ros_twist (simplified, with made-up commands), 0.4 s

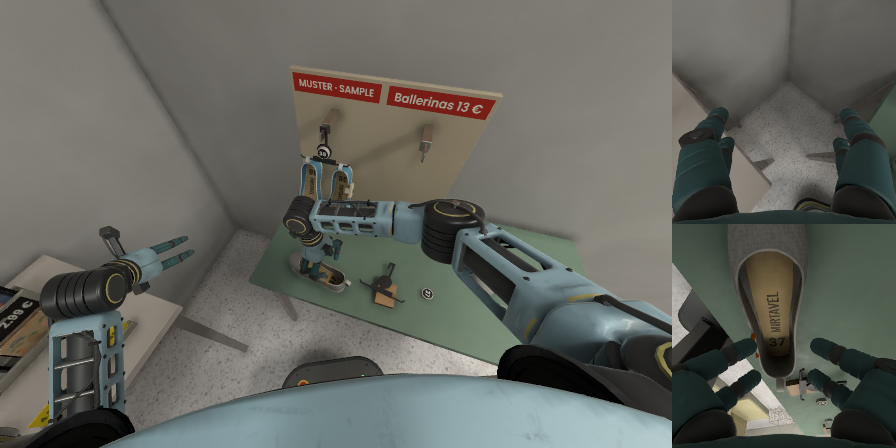R 418 -14 71, -14 -21 -97, 76 -65 3, 48, tips 19 -32 116, 19 32 116, -19 32 116, -19 -32 115. L 431 392 200, 67 21 -71, 31 -95 0, 112, tips 19 66 131, 19 -66 131, -19 -66 131, -19 66 131. Base. Camera 125 -6 687, 58 -7 -81, -12 -99 0

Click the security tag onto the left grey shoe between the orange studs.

right_twist: {linear: {x: 0.054, y: -0.214, z: 0.058}, angular: {x: 0.08, y: -0.60, z: -0.19}}
right_gripper: {position: 0.048}
right_thumb: {thumb_x: 0.000, thumb_y: 0.000, thumb_z: 0.000}
right_index: {index_x: 0.000, index_y: 0.000, index_z: 0.000}
right_middle: {middle_x: 0.000, middle_y: 0.000, middle_z: 0.000}
right_ring: {ring_x: 0.000, ring_y: 0.000, ring_z: 0.000}
left_twist: {linear: {x: 0.000, y: -0.001, z: 0.001}, angular: {x: 0.00, y: 0.00, z: 0.00}}
left_gripper: {position: 0.112}
left_thumb: {thumb_x: 0.000, thumb_y: 0.000, thumb_z: 0.000}
left_index: {index_x: 0.000, index_y: 0.000, index_z: 0.000}
left_middle: {middle_x: 0.000, middle_y: 0.000, middle_z: 0.000}
left_ring: {ring_x: 0.000, ring_y: 0.000, ring_z: 0.000}
cmd_vel: {linear: {x: 0.000, y: 0.000}, angular: {z: 0.000}}
